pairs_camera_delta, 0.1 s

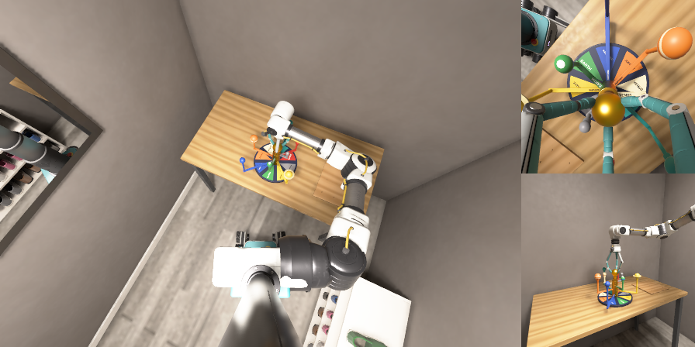R 91 -145 1181, 0 36 93, 18 -92 35, 44, tips 0 -28 199, 25 14 199, -24 14 199. Base. Camera 2027, 0 -36 -93

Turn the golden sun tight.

position x=+0 y=+0 z=+0 rotation rx=-0.1 ry=-0.2 rz=-0.5 grip=-15 thumb thumb_x=+0 thumb_y=+20 thumb_z=-5 index index_x=-28 index_y=-10 index_z=-9 middle middle_x=+23 middle_y=-20 middle_z=-10 | base forward=+0 left=+0 turn_left=+0.0
